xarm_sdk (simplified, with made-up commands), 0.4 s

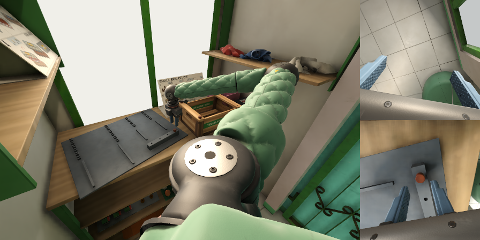R 359 -816 108, -2 -4 -100, -86 51 0, 37. L 456 466 51, 6 16 -98, 25 -96 -15, 110. Base. Head -72 34. Camera 81 -85 661, 26 -79 -56, -95 -31 0
right.set_servo_cartesian([358.9, -815.9, 107.9, -180.0, -2.4, -120.4])
right.set_gripper_position(289)
left.set_servo_cartesian([456.0, 466.1, 51.0, -171.6, -5.6, 13.6])
left.set_gripper_position(850)
base.move(0.0, 0.0, 0.0)
head.move(-71.7, 34.2)

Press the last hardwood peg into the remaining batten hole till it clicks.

right.set_servo_cartesian([359.3, -816.0, 61.7, -180.0, -5.7, -120.2])
left.set_servo_cartesian([456.5, 466.0, 51.2, -171.6, -5.6, 13.6])
